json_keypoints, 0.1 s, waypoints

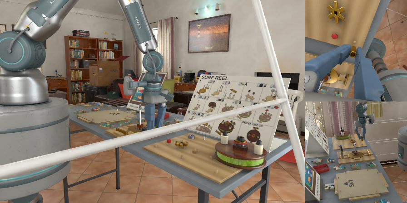R 408 -243 874, 0 1 -100, -100 -9 0, 16. Base. Camera -56 -884 1111, 58 80 -16, 81 -59 1
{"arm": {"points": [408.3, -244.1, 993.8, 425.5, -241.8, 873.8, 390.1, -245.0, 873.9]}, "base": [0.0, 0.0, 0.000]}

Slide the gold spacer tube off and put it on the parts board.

{"arm": {"points": [410.3, -251.1, 979.4, 422.3, -249.9, 859.3, 396.6, -252.2, 859.5]}, "base": [0.5, 0.7, 0.000]}
